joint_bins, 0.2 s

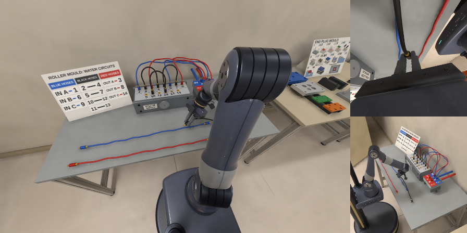R joints 17 26 99 24 76 42, 391 -11 890, -18 47 -86, -94 -35 0, 15. Torso joints 404. Base. Head -11 50. Camera 16 138 1425, 62 -13 -77, -20 -98 0

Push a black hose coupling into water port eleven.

110 119 119 110 130 136 1 128 128 128 128 128 128
